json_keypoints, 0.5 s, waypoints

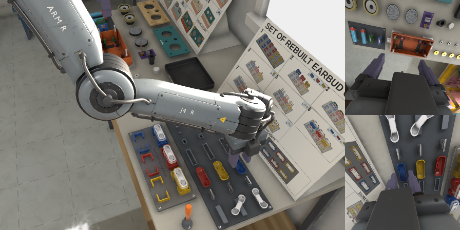R 436 -390 804, 0 0 -100, -100 0 0, 32. L 240 270 945, 0 0 -100, 0 -100 0, 94. Base. Camera 87 -785 1552, 24 61 -75, 93 -36 0
{"right": {"points": [435.8, -389.8, 923.6, 462.2, -390.0, 803.7, 410.1, -390.0, 803.5]}, "left": {"points": [240.0, 270.3, 1065.5, 240.0, 213.3, 945.5, 240.0, 327.3, 945.5]}, "base": [0.0, 0.0, 0.000]}

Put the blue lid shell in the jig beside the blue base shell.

{"right": {"points": [436.2, -389.3, 905.9, 462.6, -389.6, 786.0, 410.5, -389.6, 785.9]}, "left": {"points": [240.0, 270.3, 1065.4, 240.0, 213.3, 945.4, 240.0, 327.3, 945.4]}}
